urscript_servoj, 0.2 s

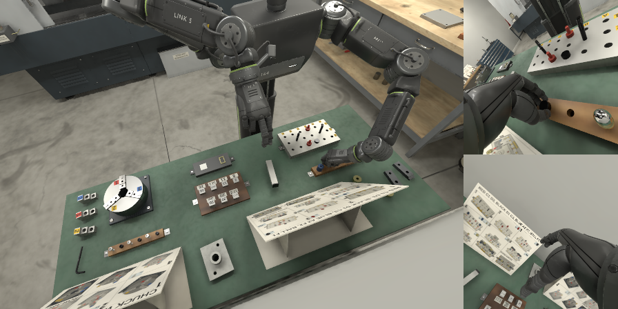R joints -9 132 29 125 102 -55 58, 448 -227 427, 0 0 -100, 100 0 0, 81, tips 13 -11 103, 20 89 104, 5 90 105, -8 33 56, -18 32 51. L joints 75 33 -107 80 122 -65 -103, 442 111 42, 0 0 -100, 71 71 0, 15, tips 12 -25 104, 20 -53 106, 5 -54 105, -9 -34 51, -17 -33 47. Torso joints 832. Base. Camera 758 -368 815, -55 11 -83, 32 94 -8
servoj([-0.1541, 2.2992, 0.5122, 2.1829, 1.7755, -0.9643, 1.0097]) # right
rq_move(0) # right
set_thumb([0.013, -0.011, 0.103]) # right
set_index([0.020, 0.089, 0.104]) # right
set_middle([0.005, 0.090, 0.105]) # right
set_ring([-0.008, 0.033, 0.056]) # right
set_little([-0.018, 0.032, 0.051]) # right
servoj([1.3149, 0.5749, -1.8742, 1.3946, 2.1369, -1.1372, -1.7905]) # left
rq_move(207) # left
set_thumb([0.012, -0.025, 0.104]) # left
set_index([0.020, -0.053, 0.106]) # left
set_middle([0.005, -0.054, 0.105]) # left
set_ring([-0.009, -0.034, 0.051]) # left
set_little([-0.017, -0.033, 0.047]) # left
set_torso([0.832])
set_base([0.000, 0.000, 0.0000])

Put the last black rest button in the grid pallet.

servoj([-0.1532, 2.2984, 0.5113, 2.1848, 1.7739, -0.9640, 1.0110]) # right
set_thumb([0.013, -0.010, 0.103]) # right
servoj([1.3751, 0.6082, -1.8737, 1.4858, 2.1408, -1.1622, -1.7457]) # left
rq_move(253) # left
set_thumb([0.014, -0.038, 0.101]) # left
set_index([0.019, -0.044, 0.104]) # left
set_middle([0.005, -0.049, 0.103]) # left
set_ring([-0.009, -0.034, 0.050]) # left
set_little([-0.017, -0.033, 0.045]) # left
set_base([0.000, 0.000, -0.0004])
